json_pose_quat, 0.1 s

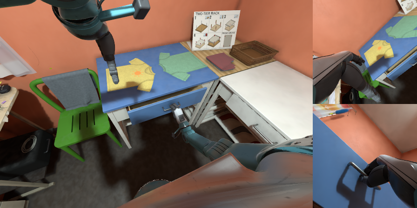R 544 -298 695, 94 0 -33, 33 0 94, 0, tips 15 45 122, 21 51 125, 6 47 123. L 458 -17 1134, 0 0 -100, -100 0 0, 96, tips 15 12 123, 21 -106 124, 4 -106 125. Base. Head -22 52. Camera 152 -29 1320, 57 -23 -79, -37 -93 0
{"right": {"position": [0.544, -0.298, 0.695], "rotation": [0.410, 0.578, 0.576, 0.408], "gripper": 0.000, "thumb": [0.015, 0.045, 0.122], "index": [0.021, 0.051, 0.125], "middle": [0.006, 0.047, 0.123]}, "left": {"position": [0.458, -0.017, 1.134], "rotation": [0.001, -0.707, 0.707, 0.000], "gripper": 0.096, "thumb": [0.015, 0.012, 0.123], "index": [0.021, -0.106, 0.124], "middle": [0.004, -0.106, 0.125]}, "base": [0.000, 0.000, 0.000], "head": [-0.384, 0.907]}

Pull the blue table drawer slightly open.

{"right": {"position": [0.566, -0.297, 0.696], "rotation": [0.408, 0.579, 0.577, 0.406], "thumb": [0.019, 0.072, 0.108], "index": [0.019, 0.032, 0.114], "middle": [0.005, 0.041, 0.119]}, "left": {"position": [0.458, -0.016, 1.134], "rotation": [0.000, -0.707, 0.707, 0.000]}}
